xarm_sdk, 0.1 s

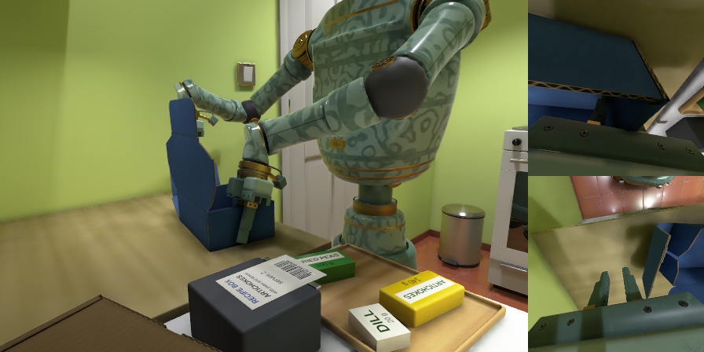R 476 -308 126, 14 16 -98, -28 95 11, 24. L 486 88 22, 36 13 -92, -3 99 13, 25. Base. Camera 742 677 279, -47 -86 -20, -88 48 -3
right.set_servo_cartesian([475.6, -307.7, 126.5, 173.3, 10.0, -165.1])
right.set_gripper_position(184)
left.set_servo_cartesian([486.5, 87.6, 22.4, 172.0, 21.2, 179.0])
left.set_gripper_position(196)
base.move(0.0, 0.0, 0.0)

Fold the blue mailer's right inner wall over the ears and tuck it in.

right.set_servo_cartesian([476.0, -311.8, 88.5, 171.7, 10.1, -174.9])
right.set_gripper_position(369)
left.set_servo_cartesian([487.9, 87.7, 14.4, 171.4, 22.1, 179.3])
